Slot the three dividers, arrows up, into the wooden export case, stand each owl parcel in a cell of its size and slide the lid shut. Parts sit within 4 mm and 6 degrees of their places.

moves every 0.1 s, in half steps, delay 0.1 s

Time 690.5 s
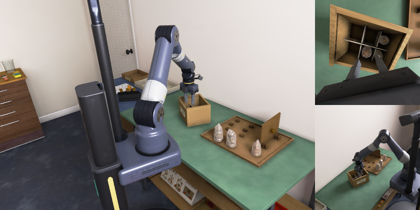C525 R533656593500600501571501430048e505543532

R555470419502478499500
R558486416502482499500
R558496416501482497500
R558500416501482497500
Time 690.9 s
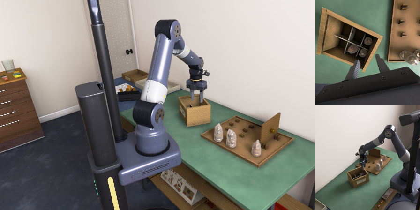C525 R545650576500600504582502442048e508537520

R558500416501482497500
R558502416502482499500
R558502416502482499500
R557502414501482497500
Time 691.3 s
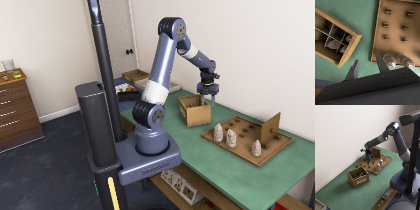C525 R558650557500600506589502454048e512535511

R559502413501480497500
R558502416501480497500
R556502416501482497500
R558502416501482497500
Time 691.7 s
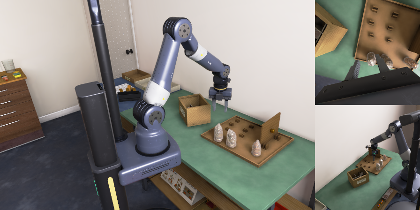C525 R571650539501600508595502468048e517535503

R558502416502482499500
R558504416502482499500
R556510416501482497500
R554516417501480497500
